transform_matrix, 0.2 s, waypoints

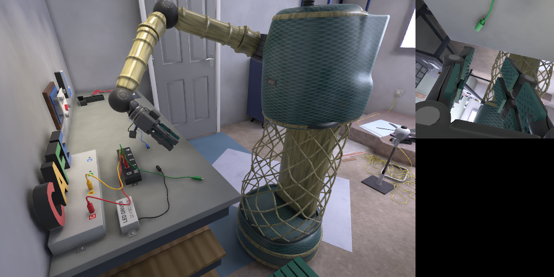R 691 30 147, -60 41 -68, -38 -90 -20, 40. Base. Camera 865 716 516, -38 -80 -46, -90 44 -2
matrix: 0.699 -0.384 -0.603 0.691 -0.143 -0.901 0.409 0.030 -0.701 -0.199 -0.685 0.147; gripper: 0.040
base: 0.000 0.000 0.000

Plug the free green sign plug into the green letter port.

matrix: 0.509 -0.527 -0.681 0.670 -0.196 -0.841 0.504 0.062 -0.838 -0.123 -0.532 0.119
